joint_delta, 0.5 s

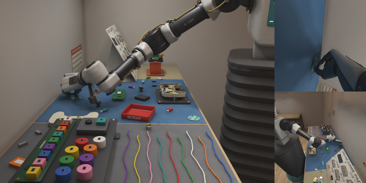R joints -12 58 67 -2 -74 44, 187 -788 12, -69 -43 -58, 53 -85 0, 3, tips 15 35 125, 16 60 126, 7 44 72, -10 40 63, -21 39 57. Torso joints 340. Base. Camera 1094 -125 372, -88 -35 -31, -37 93 0

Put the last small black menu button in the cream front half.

R492507509509495503497t501505499i501494499m500500499r500500499l500500499 B500500500
